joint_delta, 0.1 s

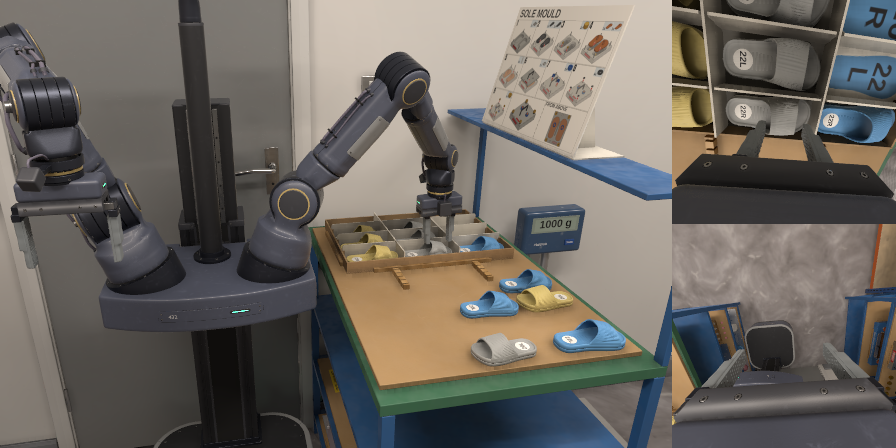R joints -11 12 9 94 -21 82 25, 411 -169 306, 0 0 -100, 0 -100 0, 110. L joints 75 22 -46 103 35 46 46, -71 592 78, 0 3 -100, -4 100 3, 51. Torso joints 527. Base. Camera 1205 80 642, -92 17 -36, 18 98 0

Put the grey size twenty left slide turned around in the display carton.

L423446484523428497524500 B500500500
